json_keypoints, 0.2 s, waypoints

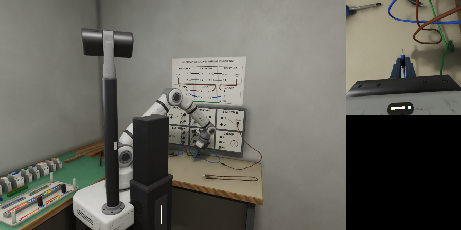R -30 -552 55, 40 9 -91, 18 -98 -1, 10. Base. Camera -730 605 556, 61 -78 -16, -79 -62 2
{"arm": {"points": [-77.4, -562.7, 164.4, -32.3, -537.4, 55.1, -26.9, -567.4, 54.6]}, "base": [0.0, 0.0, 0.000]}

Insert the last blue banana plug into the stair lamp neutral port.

{"arm": {"points": [-104.0, -583.2, 194.5, -60.1, -570.6, 83.1, -60.2, -590.9, 82.6]}, "base": [-0.1, 0.0, 0.000]}
